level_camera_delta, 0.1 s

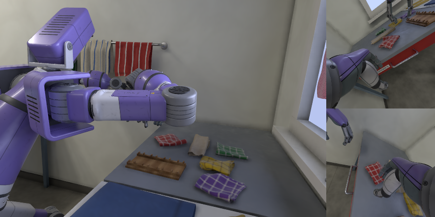R -36 263 893, 0 100 0, 68 0 73, 45, tips 15 17 124, 21 76 125, 4 77 125, -12 77 122. L -146 318 1128, 7 100 -7, -96 8 27, 51, tips 15 -13 125, 21 -78 126, 4 -81 125, -12 -82 122. Base. Camera 1157, 1 21 98, 100 -6 0

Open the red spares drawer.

R500500500t500500500i500500500m500500500r500500500 L497510484493501489485t500491500i500505500m500511500r500512500 B500500500
